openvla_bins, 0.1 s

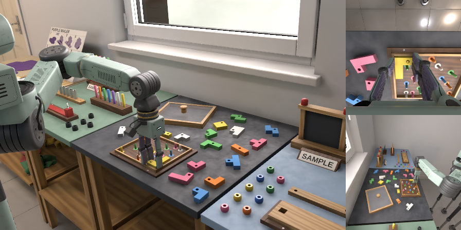R -61 139 1077, 8 91 40, -71 -23 67, 42. Base. Camera 590, -8 -91 -40

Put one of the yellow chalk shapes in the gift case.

128 128 128 128 128 128 111 128 128 128
